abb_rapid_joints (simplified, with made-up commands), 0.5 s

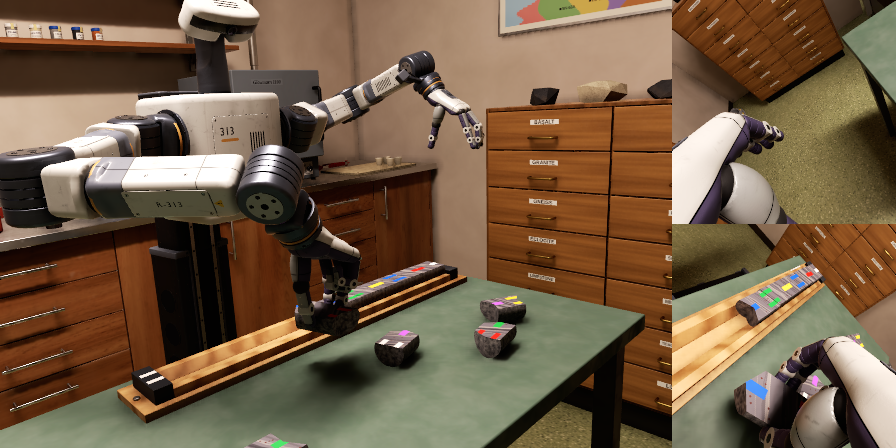R joints 81 54 -83 83 120 -76 -73, 547 -252 92, 0 0 -100, -12 99 0, 41, tips 15 19 124, 24 75 125, 7 75 125, -10 41 58, -21 41 52. L joints 61 107 -40 123 95 -69 23, 401 440 266, 0 0 -100, -100 0 0, 96, tips 15 12 123, 21 -106 124, 4 -106 125, -13 -107 122, -28 -104 102. Torso joints 686. Base. Camera 1024 -783 366, -62 75 -21, 78 63 -6
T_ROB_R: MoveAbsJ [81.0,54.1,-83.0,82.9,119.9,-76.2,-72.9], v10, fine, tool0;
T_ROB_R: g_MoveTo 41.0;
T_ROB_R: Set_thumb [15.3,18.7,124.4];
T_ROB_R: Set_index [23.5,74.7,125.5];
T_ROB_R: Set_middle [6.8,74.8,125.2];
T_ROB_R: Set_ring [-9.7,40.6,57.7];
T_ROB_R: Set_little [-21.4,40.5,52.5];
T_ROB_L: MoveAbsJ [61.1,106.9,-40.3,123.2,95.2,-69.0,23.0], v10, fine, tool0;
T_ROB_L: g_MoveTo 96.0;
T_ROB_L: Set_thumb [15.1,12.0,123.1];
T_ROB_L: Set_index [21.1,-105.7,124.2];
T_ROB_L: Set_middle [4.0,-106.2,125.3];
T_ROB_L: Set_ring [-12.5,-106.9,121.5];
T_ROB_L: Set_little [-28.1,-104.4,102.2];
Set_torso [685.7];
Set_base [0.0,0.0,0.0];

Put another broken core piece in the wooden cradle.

T_ROB_R: MoveAbsJ [84.8,66.8,-90.0,112.9,92.4,-49.8,-9.6], v300, fine, tool0;
T_ROB_R: g_MoveTo 26.1;
T_ROB_R: Set_thumb [18.3,52.1,113.9];
T_ROB_R: Set_index [21.7,56.2,121.0];
T_ROB_R: Set_middle [5.8,57.2,119.7];
T_ROB_R: Set_ring [-10.6,42.1,55.8];
T_ROB_R: Set_little [-21.3,41.0,51.4];
T_ROB_L: MoveAbsJ [61.0,107.2,-41.0,123.4,94.9,-68.3,23.1], v10, fine, tool0;
Set_torso [689.0];
